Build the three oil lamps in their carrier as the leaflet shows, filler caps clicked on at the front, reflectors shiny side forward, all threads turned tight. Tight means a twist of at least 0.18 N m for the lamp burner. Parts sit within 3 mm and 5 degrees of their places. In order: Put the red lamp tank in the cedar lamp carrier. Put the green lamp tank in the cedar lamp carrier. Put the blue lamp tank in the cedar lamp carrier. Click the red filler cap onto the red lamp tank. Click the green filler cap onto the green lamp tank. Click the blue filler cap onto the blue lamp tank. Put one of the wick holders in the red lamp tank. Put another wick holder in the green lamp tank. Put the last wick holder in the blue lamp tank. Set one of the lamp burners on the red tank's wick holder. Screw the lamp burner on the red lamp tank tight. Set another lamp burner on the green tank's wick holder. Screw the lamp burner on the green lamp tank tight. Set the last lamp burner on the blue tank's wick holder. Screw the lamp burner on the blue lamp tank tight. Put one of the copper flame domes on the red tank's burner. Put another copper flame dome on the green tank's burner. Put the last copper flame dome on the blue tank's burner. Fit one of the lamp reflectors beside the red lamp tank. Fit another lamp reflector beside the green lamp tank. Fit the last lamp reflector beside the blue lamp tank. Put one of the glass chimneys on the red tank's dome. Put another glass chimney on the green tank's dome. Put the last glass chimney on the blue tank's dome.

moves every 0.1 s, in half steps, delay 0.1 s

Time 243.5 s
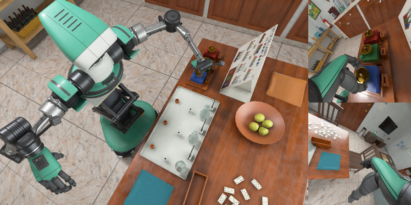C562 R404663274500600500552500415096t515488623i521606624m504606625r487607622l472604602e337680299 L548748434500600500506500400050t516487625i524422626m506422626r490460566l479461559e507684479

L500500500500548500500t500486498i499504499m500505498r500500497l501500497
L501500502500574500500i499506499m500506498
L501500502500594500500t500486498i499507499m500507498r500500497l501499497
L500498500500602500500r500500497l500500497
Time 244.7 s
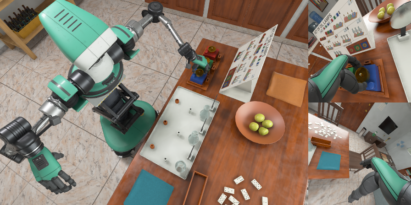C562 R404663274500600500552500415096t515488623i521606624m504606625r487607622l472604602e337680299 L548748434499600501401499515048t515485624i523423625m506422625r490459557l479460552e481690511

L500500500497594502500
L500500500497590502500r500499499l500499499
L500502500497590502500
L500502500498592501500
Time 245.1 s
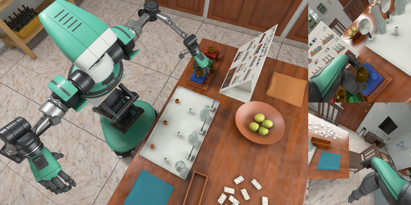C562 R404663274500600500552500415096t515488623i521606624m504606625r487607622l472604602e337680299 L548748434500600501439500579048t515485624i523423625m506423625r490458556l478458551e477690513

L500502500499598503500
L500502500499604503500
L500502500499606503500
L500502500500606500500
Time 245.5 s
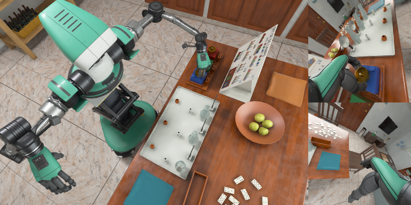C562 R404663274500600500552500415096t515488623i521606624m504606625r487607622l472604602e337680299 L548748434500600500504500600048t515485624i523423625m506423625r490458556l478458551e488688505

L498500501500606500500e571484429
L498500501501594502500
L500500500501572502500
L499502498501544502500
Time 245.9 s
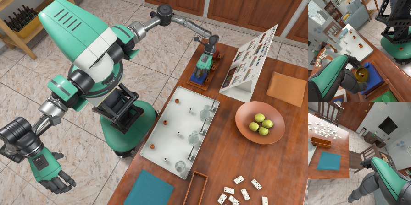C562 R404663274500600500552500415096t515488623i521606624m504606625r487607622l472604602e337679299 L548749434500600499566500575048t516485624i523423625m506423625r490458556l478458551e500686492

L499500498503520501500
hold
hold
Lt499489499i500505500m500505499
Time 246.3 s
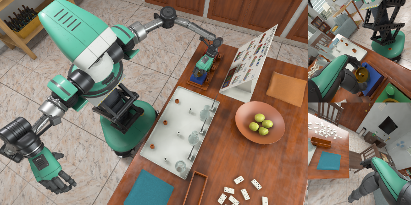C562 R404663274500600500552500415096t515488623i521606624m504606625r487607622l472604602e337679299 L548749434500600500576500565048t516485624i523423625m506423625r490458556l478458551e501686490

L498498501500494500500t500496500i500502500m500502500
L500494500500480500500t500501500i500499500m500499500
L500490500500464500500i500498500
L500490500502434499500t501501500i500498500m500498500
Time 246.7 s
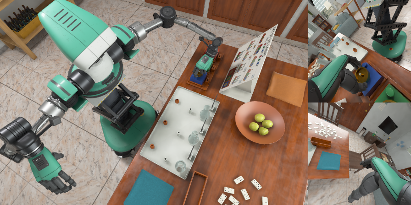C562 R404663274500600500552500415096t515488623i521606624m504606625r487607622l472604602e337679299 L548748434500600500572500569050t515487624i524422625m506422626r490458556l478458551e500686491

L498494501502410499500t500502500i500497500m500498500
L499496503499396498500t500504500i500496500m500496500
L501498502499392498500t500503500m500496500r500502502l500501501e424516564
L500498500499392498500r500502506l501502505
